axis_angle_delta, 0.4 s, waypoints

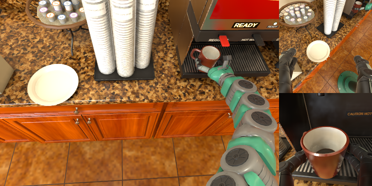R 946 -139 130, 77 54 -35, 58 -82 1, 70, tips 0 -43 145, 12 44 146, -12 43 147. L 417 446 376, 65 -24 -72, -35 -93 -1, 126, tips 0 75 145, 12 -74 147, -12 -74 147. Camera 345 -67 731, 46 18 -87, 42 -91 4

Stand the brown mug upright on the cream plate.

right position: -9.0 -6.3 0.8; rotation: -0.01 0.53 0.85 0.7; gripper: 5.5; thumb: 0.0 2.9 -0.7; index: 0.0 -2.5 -0.4; middle: 0.0 -2.5 -0.4
left position: 0.0 0.0 0.0; rotation: 0.68 -0.22 0.70 0.1
